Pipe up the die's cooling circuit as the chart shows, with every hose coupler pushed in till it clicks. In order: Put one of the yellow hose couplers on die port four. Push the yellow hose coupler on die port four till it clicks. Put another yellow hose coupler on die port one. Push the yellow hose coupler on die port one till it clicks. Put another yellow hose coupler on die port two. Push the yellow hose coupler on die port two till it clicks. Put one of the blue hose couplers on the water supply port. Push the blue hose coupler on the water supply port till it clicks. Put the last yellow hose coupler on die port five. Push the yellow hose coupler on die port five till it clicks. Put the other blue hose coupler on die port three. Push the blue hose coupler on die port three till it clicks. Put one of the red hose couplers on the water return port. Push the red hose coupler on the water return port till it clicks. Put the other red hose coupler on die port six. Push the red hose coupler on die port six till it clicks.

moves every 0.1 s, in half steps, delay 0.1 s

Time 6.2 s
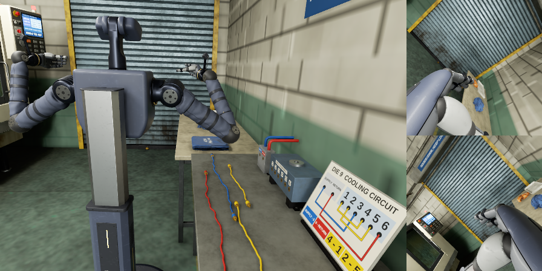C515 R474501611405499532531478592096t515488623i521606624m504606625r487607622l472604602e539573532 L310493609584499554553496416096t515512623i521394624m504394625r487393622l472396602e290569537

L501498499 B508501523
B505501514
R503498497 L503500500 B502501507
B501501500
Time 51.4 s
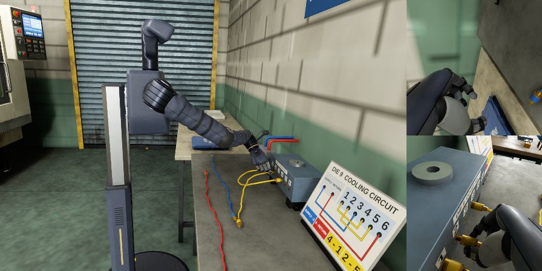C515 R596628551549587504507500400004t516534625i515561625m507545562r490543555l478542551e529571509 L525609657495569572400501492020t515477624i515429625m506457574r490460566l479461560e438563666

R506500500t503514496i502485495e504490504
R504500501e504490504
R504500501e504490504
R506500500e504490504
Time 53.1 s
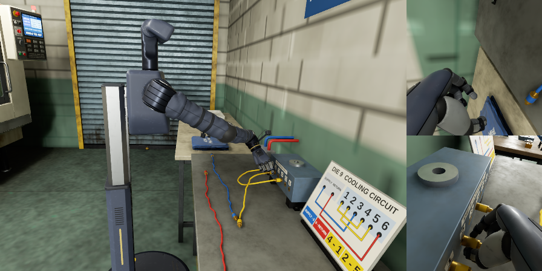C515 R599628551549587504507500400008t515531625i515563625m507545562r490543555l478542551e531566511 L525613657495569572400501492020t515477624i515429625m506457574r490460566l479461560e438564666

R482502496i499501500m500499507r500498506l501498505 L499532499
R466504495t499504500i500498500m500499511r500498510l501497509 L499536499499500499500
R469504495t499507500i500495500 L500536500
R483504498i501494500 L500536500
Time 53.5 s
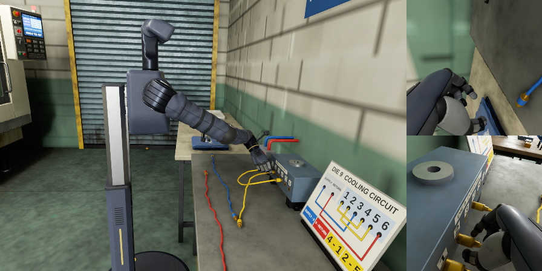C515 R595628551549587504507500400012t515528625i515566626m507544569r490541561l479540555e531568508 L525620657494570571400500492020t515477624i515429625m506457574r490460566l479461560e438567664

Rt500506500i501494500r500500502 L500536500
R503500500t500503499i500498499 L500534500
R506500500t501514496i502488496m500500499r500500499l500500499 L500530500497498500500
R506500500t500502499i500498499m499500501r500499500l501500500 L500528500
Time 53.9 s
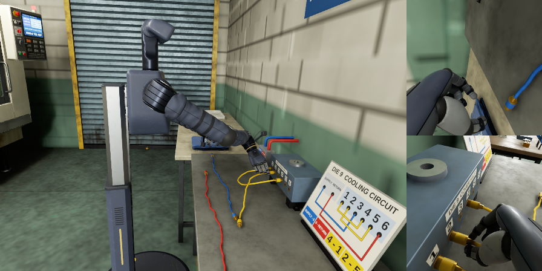C515 R593629551549587504507500400001t515536625i516559625m507544574r490541566l479539560e531569507 L525628657494570571400500492020t515477624i515429625m506457574r490460566l479461560e438570662

R510500501t501507498i501494499m500500499r500500499l500500499 L500526500
R517500500t502512496i502489497m500500497r500500497l501500497 L501524499
R523500499t503519492i503481492 L501520499
R527500501t504520492i504481492m500500497r500500497 L503520500
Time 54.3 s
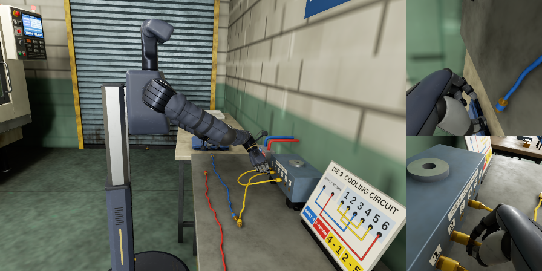C515 R594629551549587504507500400000t514539623i516557625m506544573r490540565l479539558e531568508 L525633657494571570400500491020t515477624i515429625m506457574r490460566l479461560e438573660

R530502501t504518493m500500497r500500497l501501497 L504520501
R535502500t504517494i503483493m500500497 L506518500
R542498502t501515494i498485494m500500497r500500497 L508514500
Rt499510496i496494497m500500497r500501497l500500498
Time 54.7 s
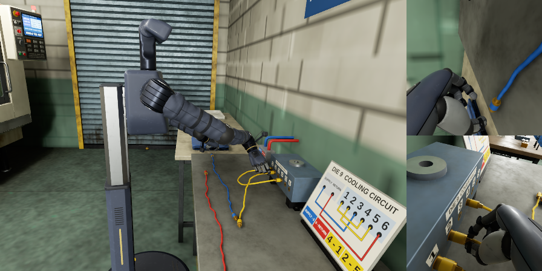C515 R593630550547588503505500400000t518541623i523551623m507544568r490540561l479540555e530568510 L524637657494571570400501491020t515477624i515429625m506457574r490460566l479461560e438574659

Rt500506498i498496499m500500497l500500498
Rt502505499i500496499m500500497r500501497
Rt503506498i501494498m500500497l500501499
Ri501494498m500501498r500501498l500501499
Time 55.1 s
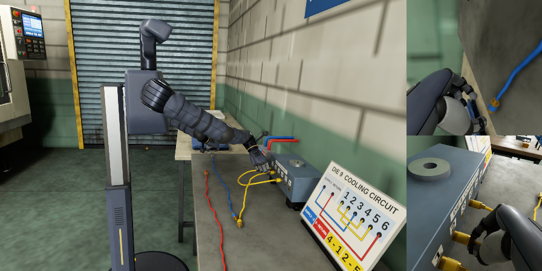C515 R594629551548588503506500400000t512541623i516554624m507544565r490541558l479540552e531568511 L524637657494571570400501491020t515477624i515429625m506457574r490460566l479461560e439575659

Rt503505499i500496499
Rr499502500l500501500 L513506501
Rt504506498i501495499l500501500 L517508502
R537502499t504505498i501496499 Le509498503
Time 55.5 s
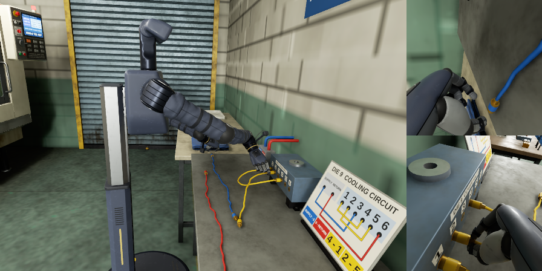C515 R594629551548588503506500400000t512540624i516555624m507545563r490543556l478541551e531568511 L525637657494571570400501491020t515477624i515429625m506457574r490460566l479461560e439575659

Rt503503499i500497500m500500501 L513506501
Rt503502500i500499500m500499502r500499501l501499501
Rm500499503r500499502l501499502
Rt503502499m500499503r500499503l501499503
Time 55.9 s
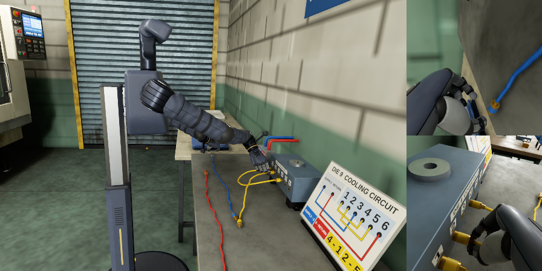C515 R594629551548588503506500400000t512539624i516554624m507545564r490543557l478542552e531568511 L525638657494571570400501491020t515477624i515429625m506457574r490460566l479461560e440575659

R527502498t503501500i500500501m500500503r500499503 L510512504
R511504497i500500501m500500504r500499503l500499502 L509522508501500501500
R503504494t503500500i500501500m500500502 L507532513504498501500
R501504496t502495500i499506500m500499503r500500502l500500502 L503536514
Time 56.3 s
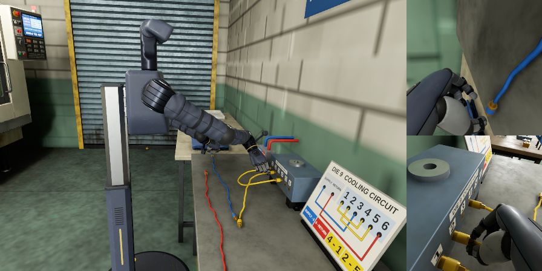C515 R594629551549587503507500400000t513538624i516555625m507544569r490541561l479540555e531568509 L526641659494570571400500491020t515477624i515429625m506457574r490460566l479461560e440575659

R500496497t502490500i499512501m500499504r500500502l500500503 L499532510503500500500t500499500
R497480497t501488500i498513501m499500505r500501503 L497526506t501491498i501507499m500500499r500500499l500500499
R491460497i499512501m499500502r500500502e515484481 L499518504t500497500i499502500m500500501r500501500l500501500
R483444498i499505500m500500502r500500502l501500501 Lt500496500i499503500
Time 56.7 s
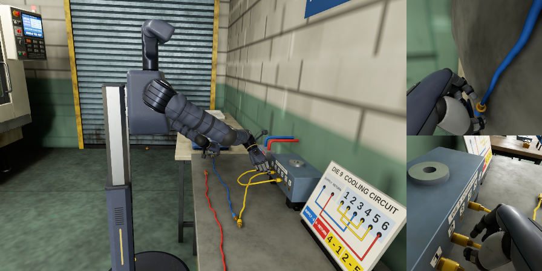C515 R594627551549587504507500400009t515530624i515564625m507543573r490541563l478540558e532569507 L526646661493569572400500490017t515475624i516430625m506457574r490460566l479461560e440578657

R471434492500498500500t500496500i500504500m500500501l501500501 Li499502501m500500501
R454428484500494500500r500499501e524482446 Lt500497500
R455438469500486500500r500499501l500499501e533466427 L499500499i500504500r500499500
R472462448500474500500e529468409 Lt501496500i501506500
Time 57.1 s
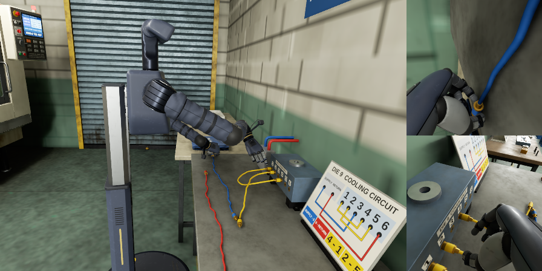C515 R587614549550587505509501400018t515524624i515570625m506543574r490541565l479540559e536565498 L526647661493569572400500490012t514472624i515433626m506457575r490460566l479461560e440578657

R490484435499468501500e518476396 Li501506500
R498494432499466501500 L501500499t501497500i501506500
R500496436500466500500 Lt500496500i500507499
R500494442500468500500 Lt501493498i501509497m500500499r500500499l500499499
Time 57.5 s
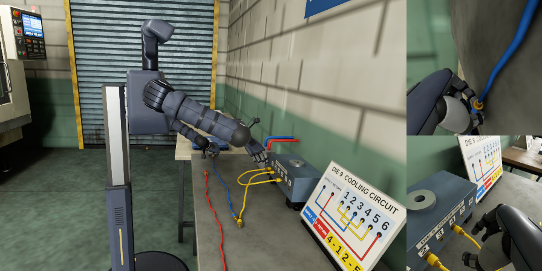C515 R583608538547587515530500405019t515523624i515571625m506543574r490540566l478539560e540560477 L526647661493569572400501490007t515469624i515438626m506457575r490460566l479461560e440578657

R500494448500470500500 Lt502483494i503518493m500500497r500500497l500500498
R499496455500474500500 Lt502483494l501500497
R500498462499480501500 Lt501487496i502512496m500500497r500500497l501500497
R502498469499484501500 Lm500500497r500500497
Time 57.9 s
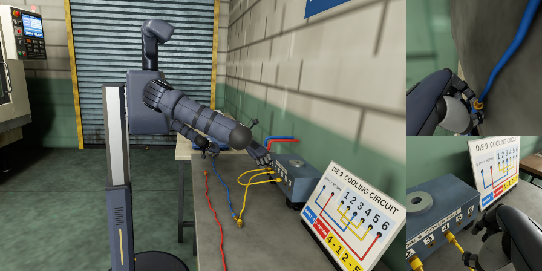C515 R583607526542587526552500415019t515523624i515571625m506543575r490540566l478539560e538556459 L526647661493569572400501490004t515467624i516440625m506457572r490460564l479461557e440578657

R501498482500488500500 Lm500500497r500500497l501500497
R500500492 Lm500500497r500500497l500500498
hold
R500500500 Lm500500497r500500497l500499498
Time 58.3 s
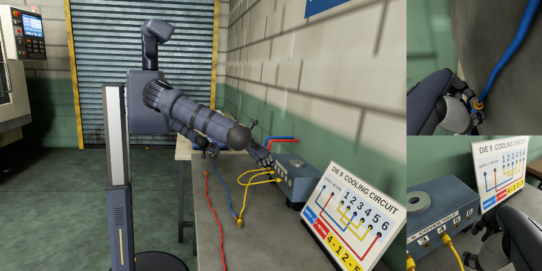C515 R583607522540587529558500419019t515523624i515571625m506543575r490540566l478539560e535554451 L526647661493569572400501490004t515468624i516440625m507456569r490460561l479461554e440578657

hold
hold
Re503492500 Lm500500497r499499498l500499499
R497498500
R494496500
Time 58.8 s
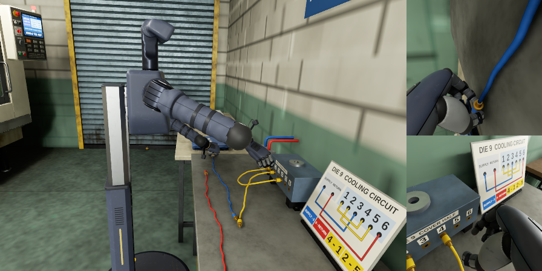C515 R583607522540587529558500419019t515523624i515571625m506543575r490540566l478539560e536554452 L526647661493569572400501490005t515468624i516440625m507456566r490460558l479460552e440578657

R493496499 Lm500499498r500498499l500499499
hold
hold
L500498500
R496500493496496504500 L503480500500508500500
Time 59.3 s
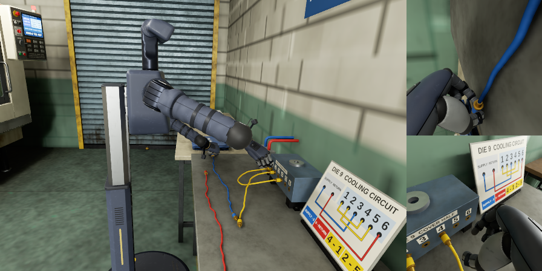C515 R582606522540587529558500418019t515523624i515571625m506543575r490540566l478539560e536553451 L526647661493569572400501490005t515468624i516440625m507455563r490458556l478458551e440578657

R488500483492492509500 L506458506500518500500
R484500474486488512500 L505444521499526499500
R479500469482486516500 L504442534499532499500
R479500467481484517500 L508446538497536500500t502486496i502514495
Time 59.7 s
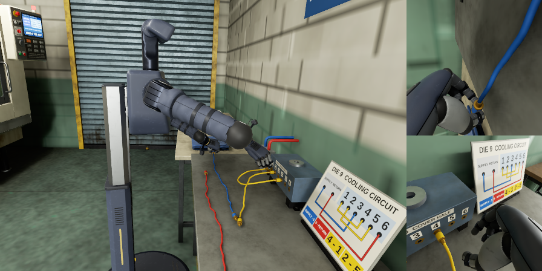C515 R580607519534590526562499422019t515523624i515571625m506543575r490540566l478539560e535552449 L528640662502569572400501502005t515468624i516440625m507455562r490457556l478458551e437571661

R478500465479484519500 L518452533499538501500t502488496i502512496
R479500464479484519500 L534460516500538500500t502485495i503515495
R479502464479484519500 L549470494499538499500t502482493i503518493
R478502462478482520500 L562474479497538500500t501484495i502516494
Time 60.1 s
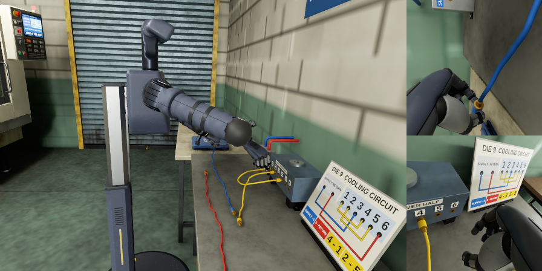C515 R574607511519597515571497430019t515523624i515571625m506543575r490540566l478539560e534548444 L532630669521570569404500528005t516468624i516440625m507455562r490457556l478458551e433559668

R476502464478482520500e497478483 L564476473499538501500t501483494i503518493
R476502464479484519500e497478483 L564480464499538501500t502480492i504521491
R478500465479484519500 L560484460497538500500t502477491i504524490
R476502464478484518500 L554486452497538500500t503474490i504526488
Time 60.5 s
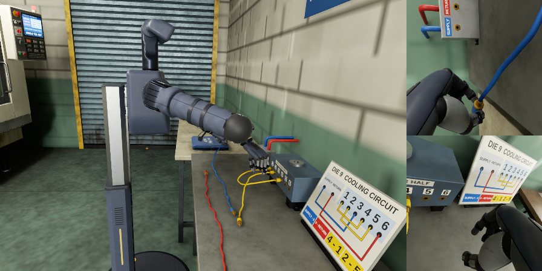C515 R568607503503600501580498440019t515523624i515571625m506543575r490540566l478539560e533544440 L546625662538571559416500554004t515467624i516440625m507455562r490457556l478458551e439556669

R476502464476482516500 L549488445500538500500t503474489i503527487
R474504464475482515500 L546490439500538500500
R475502465475484512500 L546490439499538501500
R475502465473484511500 L546490439499538501500
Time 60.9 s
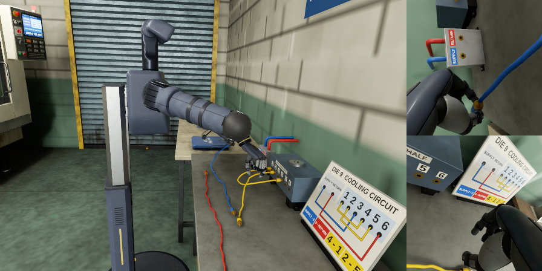C515 R563608495492598484587499451019t515523624i515571625m506543575r490540566l478539560e531542437 L558623650553571546434500575004t514466623i516440625m507455562r490457556l478458551e449553669

R475504465472484509500 L546490439499538501500
R475506465472482509500 L545492441499536501500
R475504465475482509500 L547490442499536501500t506474489
R474504464475484509500 L547492442500538503500t505477490i504524489e610426450
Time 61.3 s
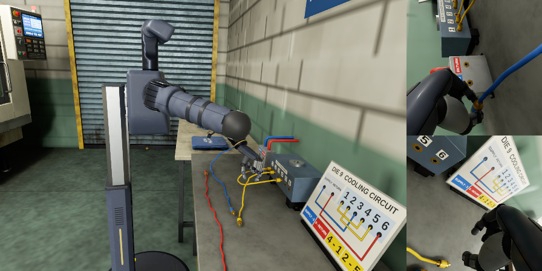C515 R557608486488592463593497463019t515523624i515571625m506543575r490540566l478539560e531541437 L568621636564572529458501591004t514466623i516440625m507455562r490457556l478458551e468540667

R474504464472484509500e501494501 L548492446500538503500t505475489i505526488e598448444
R475504468475484509500e503492503 L548504449500534503500t504477491i503524489e582482440
R477502472476486508500 L551516455500530503500t504485495i500517493r500499499e568514443
R480504475479488508500 L544534471500520503500t503489497i500512496e547542453
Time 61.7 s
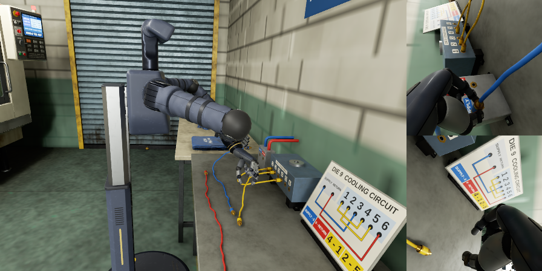C515 R551609478488583445597498475019t515523624i515571625m506543575r490540566l478539560e531540436 L579620624568572511484500599004t515466623i518440626m507455562r490457556l478458551e489529655

R482504478483490506500 L538542489e529554464
R485502481486492506500 L530536498t503487496i501513495e516552474
R487502485489494503500 L524520501e514538480
R494500492493496502500 L513508501t502488496i502512496e507520490
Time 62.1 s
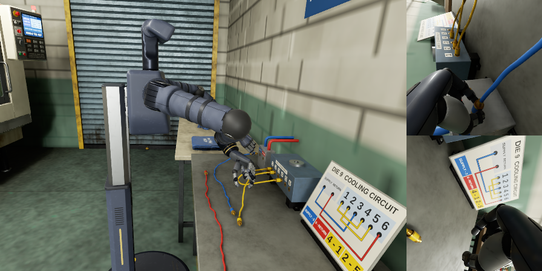C515 R548609473489574434599500483019t515523624i515571625m506543575r490540566l478539560e531540436 L588627620568573505493500600005t516468624i516440625m507455562r490457555l478458551e496539647

R497500497 L504502501
hold
L499500501
hold
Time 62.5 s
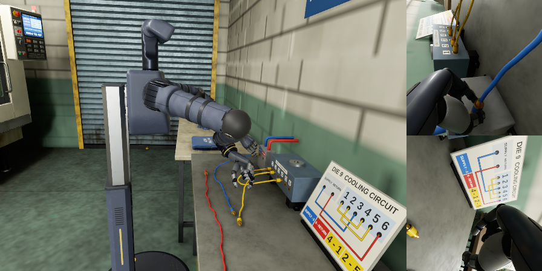C515 R547609472489572431599500485019t515523624i515571625m506543575r490540566l478539560e531540436 L590628620568573505492500600005t517468624i516440625m507455562r490457555l478458551e497541645

hold
L499498499
L494496500
L492496500
L493496499t500488497
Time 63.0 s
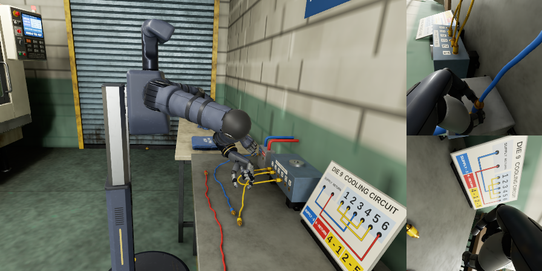C515 R547609472489572431599500485019t515523624i515571625m506543575r490540566l478539560e531540436 L589628620568573505492500600005t517468624i516440625m507455562r490457555l478458551e497541646

hold
hold
hold
L501500501
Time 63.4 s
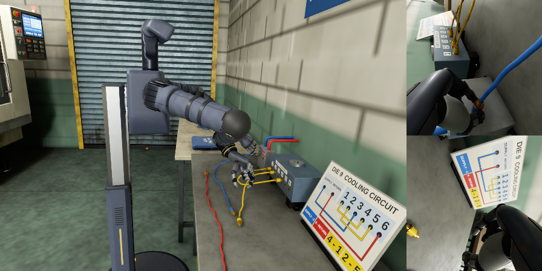C515 R547609472489572431599500485019t515523624i515571625m506543575r490540566l478539560e531540436 L588628620568573505492500600005t516468624i516440625m507455562r490457555l478458551e496540647

L504504501
L507506498
L507502498
L507500498e499510499
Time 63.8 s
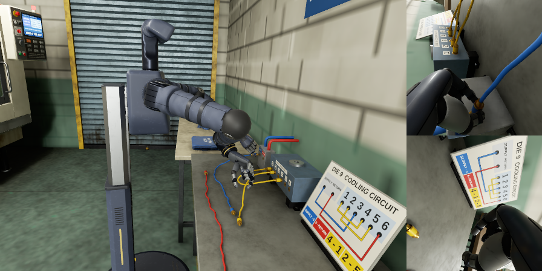C515 R547609472489572431599500485019t515523624i515571625m506543575r490540566l478539560e531540436 L589629620568573505492500600005t516468624i516440625m507455562r490457555l478458551e497541646

L507500501
L506500503
L506496503
L504498501
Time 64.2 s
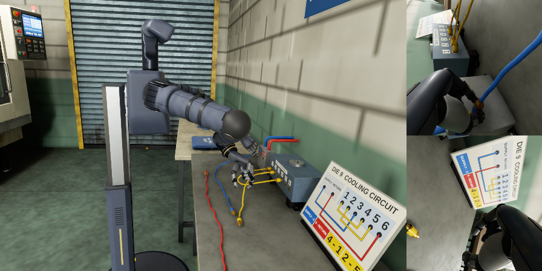C515 R547609472489572431599500485019t515523624i515571625m506543575r490540566l478539560e531540436 L591629620568573505492500600005t516468624i516440625m507455562r490457555l478458551e497543645

L506498500
L506498500
L506498500
L506498500
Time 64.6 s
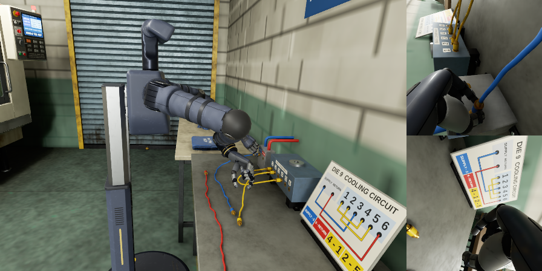C515 R547609472489572431599500485019t515523624i515571625m506543575r490540566l478539560e531540436 L592628620568573505492500600005t515468624i516440625m507455562r490457555l478458551e498543644

L506500500
L504500501
hold
Lt500486495i502514495
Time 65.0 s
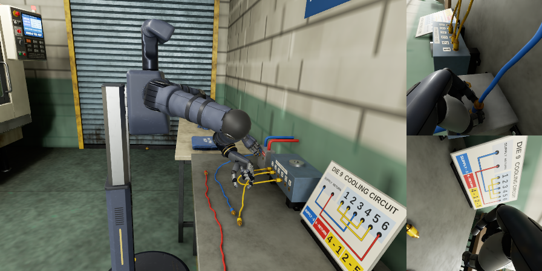C515 R547609472489572431599500485019t515523624i515571625m506543575r490540566l478539560e531540436 L593628620568573505492500600005t516468624i516440625m507455562r490457555l478458551e498543643

Lt501483494i503517494
Lt501480492i504520492
R500502500 L504500501t501486495i503514495
R500510500 Lt500497499i499503499
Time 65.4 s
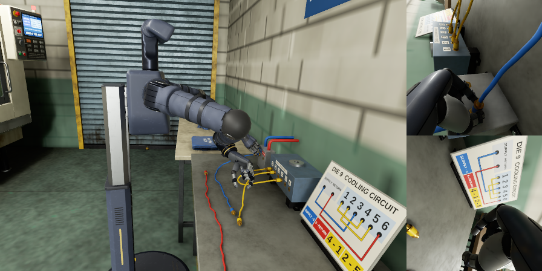C515 R547609472489572431599500485019t515523624i515571625m506543575r490540566l478539560e531540436 L593628620568573505492500600004t516467624i517440625m507455562r490457555l478458551e498544643

R500518503 L504500501t500502501i498499500
R502522504e506506508 Lt500503501i499498500
R502526504e507506513 L503500500t500504500i499497499
R502528504 L497500500
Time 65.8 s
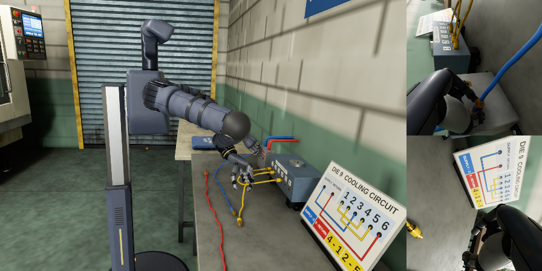C515 R547612472489572431599500485019t515523624i515571625m506543575r490540566l478539560e531541437 L594628620568573505492500600008t516469624i516438626m507455562r490457555l478458551e499544642

R499532504 L487500499i499498500
R499534504500498500500 L470498497i500498500m500500502r500501502l500501501
R499536504497498500500 L459498497t499496501i500503501m499501512r500503511l501503509
R499538504 L469498498i500504500
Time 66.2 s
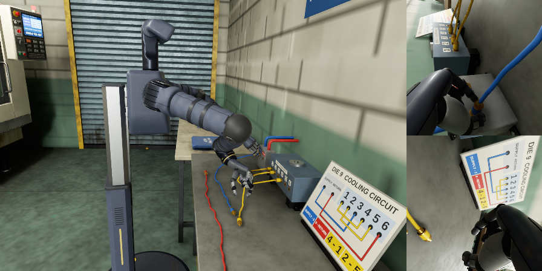C515 R547619473489572431599500485019t515523624i515571625m506543575r490540566l478539560e532545440 L591628620568573505492500600012t516472624i515435625m507455563r490457556l478459551e497542645

R500536506 L487500499i500505500
R500534503 L501500499500502500500t500494500i501506500
R500534503 L506500500t500492498i501508498r500500499l500499500
R499532501 L506500500t500498500i500501500r499500500
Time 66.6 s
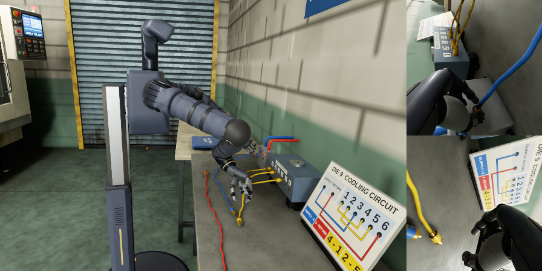C515 R547627474490571430599500486019t515523624i515571625m506543575r490540566l478539560e533549443 L587628620568573505492500600004t515467625i515440626m506456574r490460566l479461560e494541648

R500526503e503510514 L506500500t501491497i502509497m500500499r500500499
R499524504 L510500501t502483494i503517494m500500497r500500497l500500497
R500522503 L517502502t502480492i504520492
R501522501 L520502502t502481493i503518493m500500497r500500497l501500497
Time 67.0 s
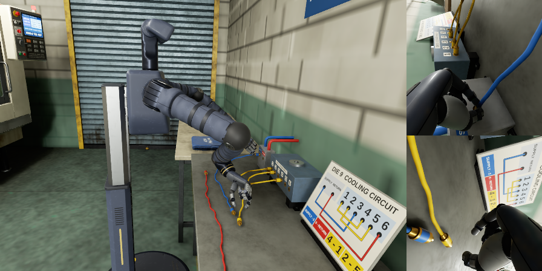C515 R547633475490571430599500486019t515523624i515571625m506543575r490540566l478539560e533552446 L588628620568573505493500600000t516463624i517444625m506456573r490460565l479461559e495542647

R503520500499498501500 L524502504t501483494i502516494m500500497r500500497l501499498
R504518501 L528502505t500489496i501510496m500500497l501499498
R506514503500500500500 L528504505t499493498i499506498m501500497r500500497l500500498
R506510500 L531502505t500494498m500500497r500500497l500500498
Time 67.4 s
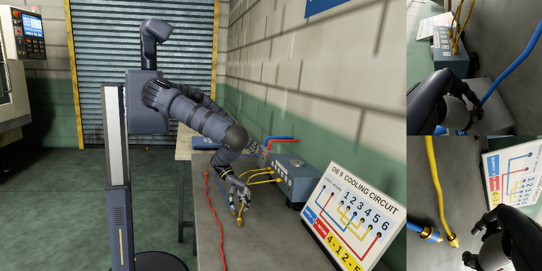C515 R546637475490570429599500487019t515523624i515571625m506543575r490540566l478539560e533555448 L589628620568573504493500600000t516463624i516444625m506456569r490460561l479460555e497543645

Lt500491497i501508497m500500497l500500498
Lt500485495i501513495m500500497r500499498l500499498
Lt501480493i502518493m500500497
Lt502475490i504523490m500499498r500499499l500499499
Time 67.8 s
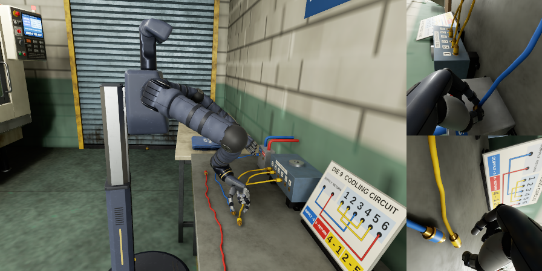C515 R546638475490570430599500486019t515523624i515571625m506543575r490540566l478539560e533555448 L589628619568573504493500600000t516463624i517445624m506456566r490460558l479460553e497543644

Lt503474489i505523489m500499498r500499499l500499499
R511504503 L530502506t502476490i504521490
R516506504 Lt502478492i504518492r499499499
R517508502 Lt501481493i503516493r499499499
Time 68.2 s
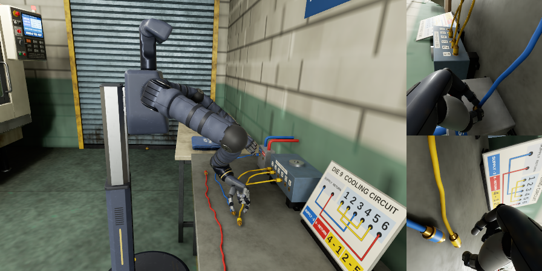C515 R546638475490570430599500486019t515523624i515571625m506543575r490540566l478539560e533555448 L589628619568573504493500600000t516464624i516445625m506455563r490458557l478458551e497543644

Lt501482494i503515494
Lt501483495i502514495r500499499
Lt501484495
Li502513495
R508508500 L526502505t501487496i502511496
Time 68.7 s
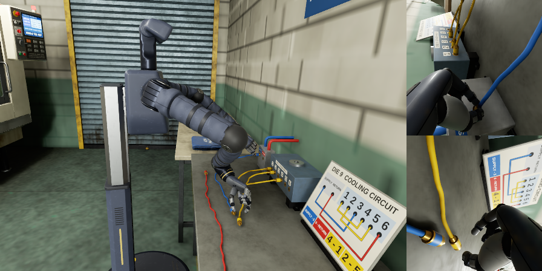C515 R547638475490571430599500486019t515523624i515571625m506543575r490540566l478539560e533555448 L589628619568574504493500600000t516464624i516445625m506455563r490457556l478458551e497543645

R507518493 L509500503t500488497i501509497
R505530486500498500500 L494500500t500489497i501508497
R502534486 L494500500t500496498i500501498m500500502r500502502l501501502
R500532489t501502500i500499500 L494494500t500506500i499492500m500500505r500502507l501501503
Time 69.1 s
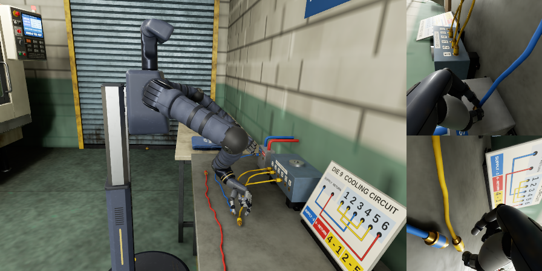C515 R548641473491570430599500487019t515523624i515571625m506543575r490540566l478539560e532557447 L588628619568573505493500600000t516463624i516445625m506455563r490457556l478458551e495542647

R498528493t501510498i501490498m500500498r500500499l501501499 L492480500t499511500i498488500m500501510l500502505
R498520496t500505500i500495500m500500499r500500501l501500500e502504507 L487458499t499512501i498488501
Rm500500501 L477438501t499507501i499494501r500500502
Rt500500501i500499501m500500501r500500501 L465428505500498500500t500505500i500495500m500500502r500500502l500500502
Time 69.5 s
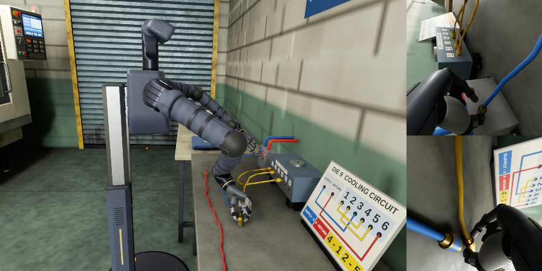C515 R548647471491570430599500487009t515530623i516564624m506543573r490540565l479539559e532559448 L587623619568573505493500600012t515472624i515434625m506456572r490459562l478460556e494537650

Rt500502501i500497501 L448426520500494500500i500497500r500500502
R499500499501500501500t500503500i500496500 L442436538500488500500r500500502l501500502
Rt500504500i500494500 L449454565499480501500r500500502
Rt500505500i501493500 L463472580499478501500
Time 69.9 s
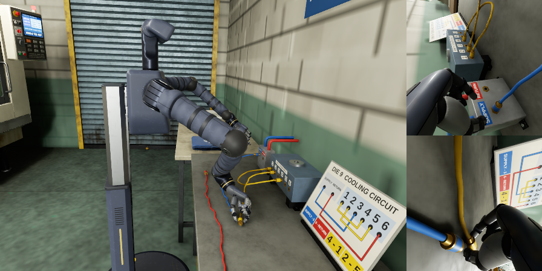C515 R548647472491571430599500487008t515530624i515564626m506543574r490540566l479539560e532559449 L577608624569572509488500599019t515477624i515429625m507456574r490459565l478460558e483524660

R501502499t501503499i501496499 L472484579500480500500l500500501
Rt502514496i503486495m500500498r500500498l500501498 L478488567500482500500
Rt503524490i505476489m500500497r500500497l500500497 L484490551500484500500
R499502499t503529487i505472486m500500497 L491492536500490500500
